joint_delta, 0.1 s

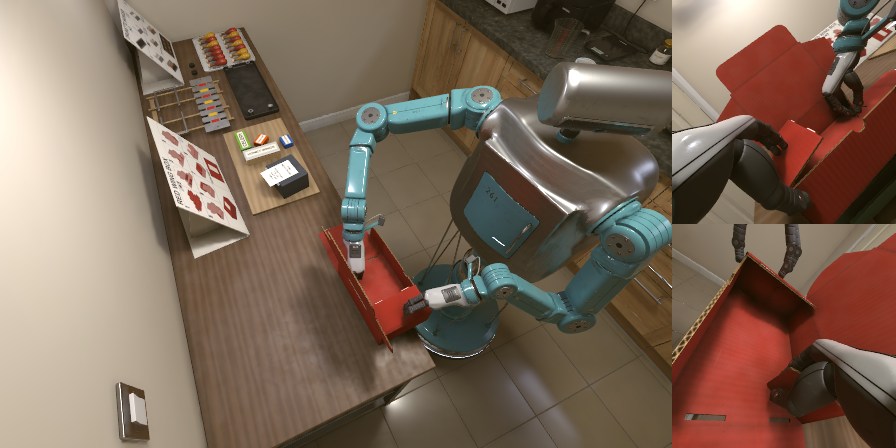R joints 78 39 -100 89 83 -33 -10, 507 -114 896, 1 1 -100, 51 86 1, 0, tips 17 40 123, 20 53 124, 5 51 124. L joints 5 13 -28 133 -3 -69 23, 427 86 967, 33 -18 -93, -91 19 -37, 67, tips 15 -6 124, 21 -88 125, 4 -88 125. Torso joints 365. Base. Camera 790 285 1897, -26 -49 -83, -88 48 -1

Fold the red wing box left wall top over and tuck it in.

R486492495482505506485500t500515494i500490496m500496498 L573497500459576397491499t500499500i501499500m500500500 B500500500
